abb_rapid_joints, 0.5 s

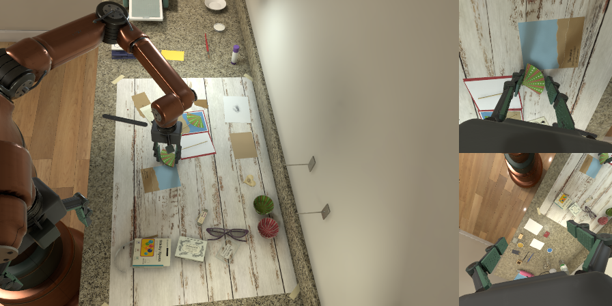R joints 126 39 -93 67 -52 98 -126, 509 19 487, 0 0 -100, 0 100 0, 138. L joints -20 81 5 107 -102 78 -45, 316 524 22, 0 0 -100, -83 -56 0, 52. Torso joints 499. Camera 846 -28 1197, -26 50 -82, 79 60 12
T_ROB_R: MoveAbsJ [126.4,38.8,-92.5,67.4,-51.6,98.0,-126.4], vmax, fine, tool0;
T_ROB_R: g_MoveTo 138.0;
T_ROB_L: MoveAbsJ [-20.5,81.0,5.4,107.3,-101.7,77.6,-45.3], vmax, fine, tool0;
T_ROB_L: g_MoveTo 52.5;
Set_torso [499.3];

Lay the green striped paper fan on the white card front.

T_ROB_R: MoveAbsJ [126.4,38.7,-92.5,67.3,-51.6,98.0,-126.4], vmax, fine, tool0;
T_ROB_L: MoveAbsJ [-24.4,84.9,13.5,104.7,-95.8,80.1,-50.9], vmax, fine, tool0;
T_ROB_L: g_MoveTo 42.8;
